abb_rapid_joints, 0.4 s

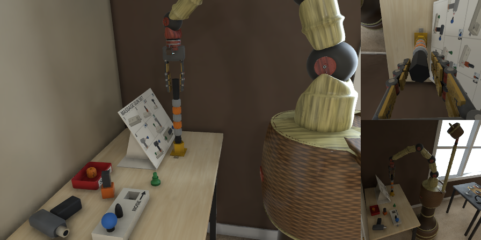R joints 33 20 23 84 1 54 57, 552 -332 1092, 0 1 -100, 100 0 0, 43. Torso joints 309. Base. Camera 340 821 1370, 16 -92 -35, -99 -15 -4
MoveAbsJ [32.9,20.1,22.9,83.6,0.7,53.8,56.9], vmax, fine, tool0;
g_MoveTo 43.5;
Set_torso [309.2];
Set_base [0.0,0.0,0.0];

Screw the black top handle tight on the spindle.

MoveAbsJ [32.7,19.8,23.1,83.6,0.3,53.7,10.5], vmax, fine, tool0;
Set_base [0.2,0.0,0.0];
